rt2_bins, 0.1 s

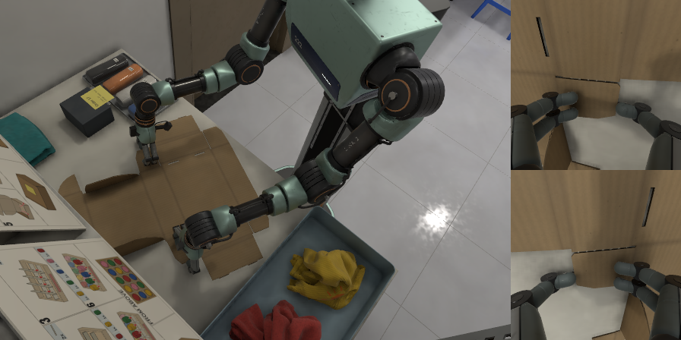R 549 -173 5, 18 15 -97, -2 99 15, 48, tips 0 -34 129, 12 31 131, -12 31 131. L 552 185 4, 17 -15 -97, 4 99 -15, 48, tips 0 34 129, 12 -31 131, -12 -31 131. Base. Camera 642 524 1080, -32 -40 -86, -89 45 12

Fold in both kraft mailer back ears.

0 128 129 128 128 128 128 182 128 128 128 128 128 128 128 128 128 128 127 128 128 128 128 183 128 128 129 128 128 128 128 128 128 128 128 128
